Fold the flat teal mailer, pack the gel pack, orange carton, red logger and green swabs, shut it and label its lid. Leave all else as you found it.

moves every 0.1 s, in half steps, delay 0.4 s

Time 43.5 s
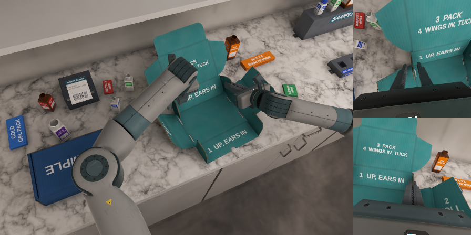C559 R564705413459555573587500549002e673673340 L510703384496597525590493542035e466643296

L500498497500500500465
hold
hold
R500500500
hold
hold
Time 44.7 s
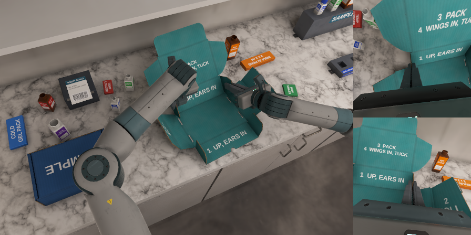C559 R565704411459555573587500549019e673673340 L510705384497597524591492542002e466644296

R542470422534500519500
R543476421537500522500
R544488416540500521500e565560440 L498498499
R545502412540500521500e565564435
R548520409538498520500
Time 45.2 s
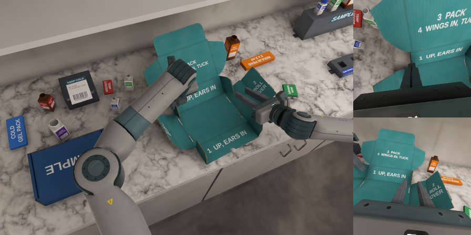C559 R574694394456543579587500549035e687672333 L510705384497597524590493542002e466644296

R545532412534498519500
R535546430525500514500
R520552453516500509500
R508558475
R504558490
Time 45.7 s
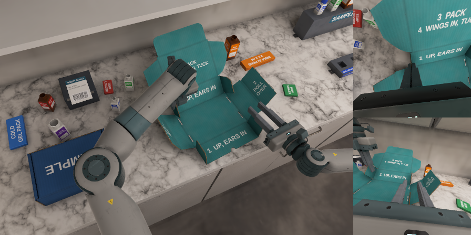C559 R584694377451514586587500549035e700684321 L510705384497597524590493542002e466644296

R501542496e499518492
R500522497
hold
hold
hold
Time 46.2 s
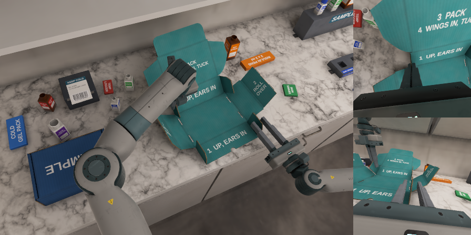C559 R588706370451503587587500549035e706696310 L510705384497597524590493542002e466644296

hold
hold
R498498499
R497498500
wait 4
R497498495500500500465
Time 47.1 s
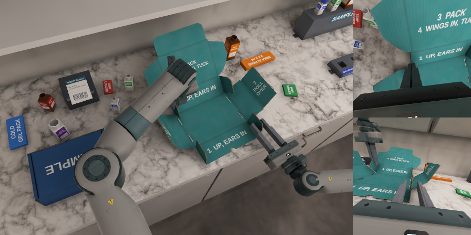C559 R588707370451504587587500549035e705696310 L510705384497597524590493542002e466644296

R497496495498500499500
R493492502485500492500 L498498496507500504500
R491488511471502485500 L499498492510498506500
R488484514459500477500 L501496490515498510500
R487484515454500473500 L501496490514498512500
R487486518453500472500e466416563 L502498491514498512500
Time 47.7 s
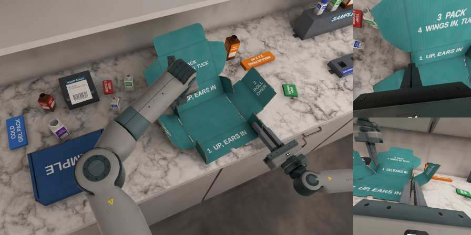C559 R588707370451504587587500549002e705696311 L510705384497597524590493542002e466644296

R487488518451500471500e457416564 L502498491514498512500
R486492519450502469500e453416565 L504498490515498510500
R486494519448502471500 L504498490513498509500
R486496519450502472500 L504498490513498509500
R486498519450502472500 L504498490513498509500
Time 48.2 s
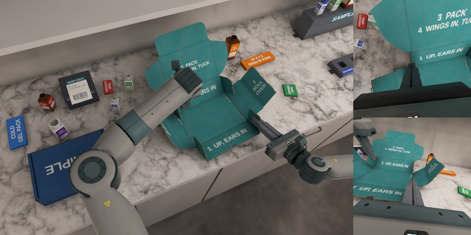C559 R586705373453532582587500549002e702684319 L510705383490594532590495543002e464644295

R486500519451502471500 L504498490513498509500
R486500519451502471500 L504498490514498512500
R486502519453502472500 L504498490514498512500
R486504519453502472500 L505500491514498512500
R486508519453502472500 L505500491513498509500
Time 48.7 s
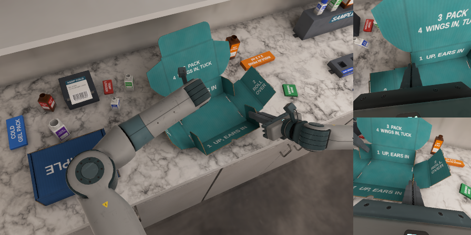C559 R583704378463566565587500549002e692669331 L511705382483590541589496545002e463643294

R486508519453500472500 L504500493513498509500
R486510517453500472500e395470538 L504500490513498509500
R486512517453500472500e390472534 L504500490515498510500
R487514515453502472500 L504502490515498510500
R488514514456502475500 L505502491515498510500e510500506
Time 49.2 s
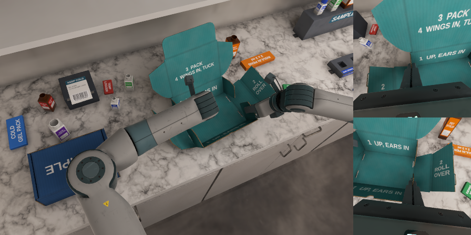C559 R580705384480592534587500549002e672659342 L513705380475583550588499547002e463643294

R492510509469502481500 L505502488518498513500
L506504487522500514500
L508506485527500515500
L509506484528500517500
L509508487530500518500
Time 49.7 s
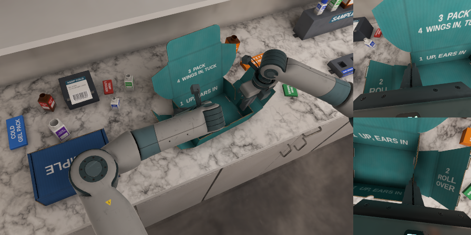C559 R578708387497600504587500549002e655655347 L513705379469576557587500549002e464643294

L509508487528502517500
L506508490521502513500
L504508493
L501510496
L500512497
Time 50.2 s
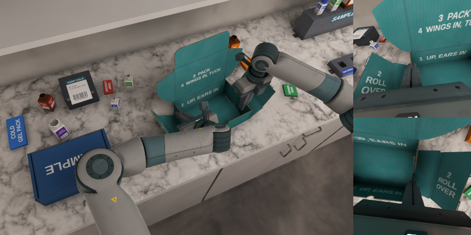C559 R577709388502600498587500549002e650654348 L514706377461561569587500549002e466646296

hold
hold
R500498497497500500500
hold
hold
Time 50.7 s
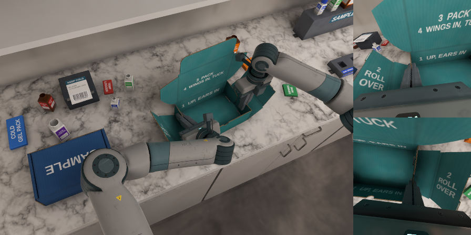C559 R577709388502600498587499549002e650654348 L515707376458552575587500549002e467649297

R500456494510500506528
R504416493522500514500
R510388501534500522500
R519390511539502526500
R526404531540502530500
R533418550540502533500e599490469
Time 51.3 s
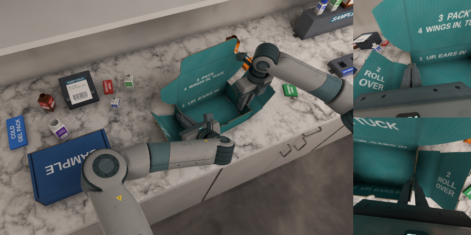C559 R577704387499600503587500549030e653652347 L515707376458551575587500549002e467649297

R538428563542502537500
R542436571542502537500
R545448579544504538500
R548460587544504538500
R551476600544506538500
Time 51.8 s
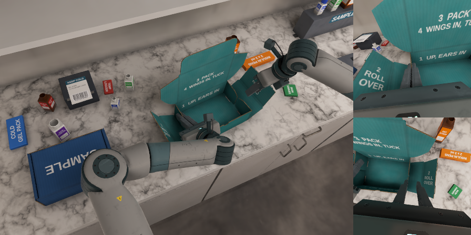C559 R582686393481594528587503548030e667648343 L515707376458551575587500549002e467649297

R551492606542506537500
R548520597536506534500
R544544581529506528500
R533578556518504521500
R523596531509502514500e524554476
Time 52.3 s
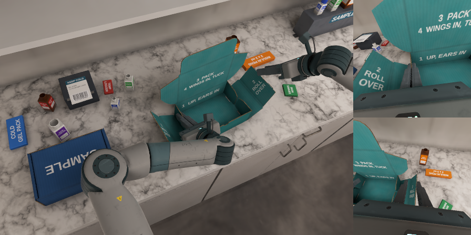C559 R592678413458571556587514548030e690657333 L515707376458551575587500549002e467649297

R512580513
R506546502
hold
hold
hold
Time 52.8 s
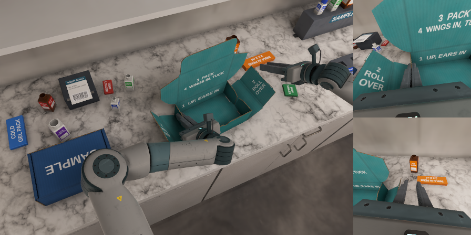C559 R599690424450557566585520548030e697667328 L515707376458551575587500549002e467649297

hold
R480506493491500513528
R459512486483498528500
R442516476477498538500
R433514468476500543500
R426510460476500543500
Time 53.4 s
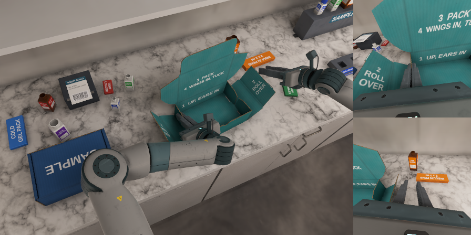C559 R600694425450556566585520548030e698669326 L515707376458551575587500549002e467649297

R419508456476500543500
R423502457479500540500
R423502457481500534500e479532506
R423506454486498525500e476528509
R423506454491498516500 Le502502501
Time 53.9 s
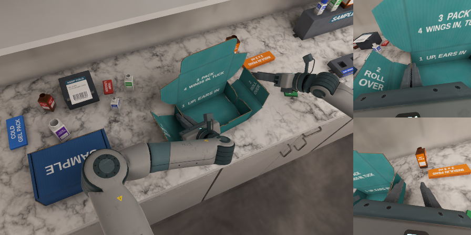C559 R588696419435550557576549543058e696674327 L515707376458551575587500549002e467649297

R426508457497498503500
R429504459505500491500
R444506467513500476500
R457508473518500468500
R473506485521500460500
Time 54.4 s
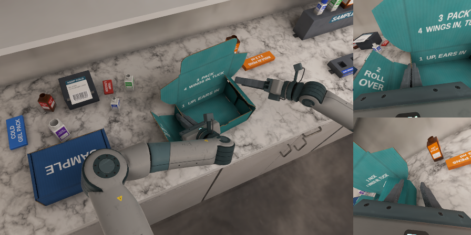C559 R571697410426542552564568536058e691681328 L515707376458551575587500549002e467648297

R482506490523500459500
R487510494524500457500
R491514495525500456500
R493518496525500456500
R493520496524500454500
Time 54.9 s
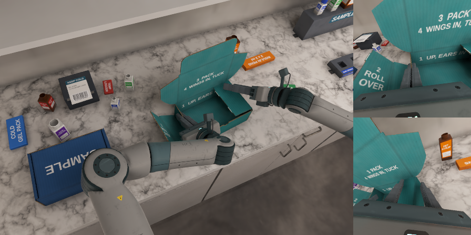C559 R563699405435550557576549543058e683681333 L515707376458551575587500549002e467648297

R493526496523500459500
R495532496520500462500e463496518
R503534500515500471500e477498511
R512534505510500479500e490502505
R522530511e505504497
